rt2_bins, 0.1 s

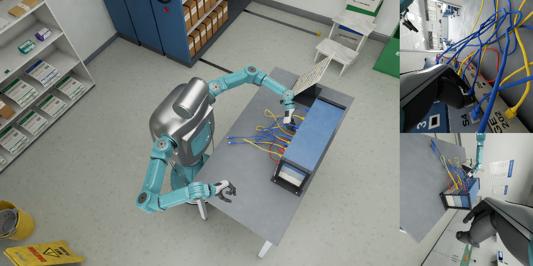R 515 -270 1190, 65 0 -76, 1 100 1, 14, tips 15 26 124, 15 68 126, 6 44 74. L 570 413 935, 65 0 -76, 0 100 0, 3, tips 16 -34 124, 16 -58 126, 7 -45 62. Base. Camera 734 -658 2526, -36 39 -85, 82 57 -9

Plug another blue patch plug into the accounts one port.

0 128 128 128 128 128 128 217 128 128 128 128 128 128 128 128 128 129 128 128 126 128 126 255 128 128 128 128 128 128 128 128 128 128 128 128
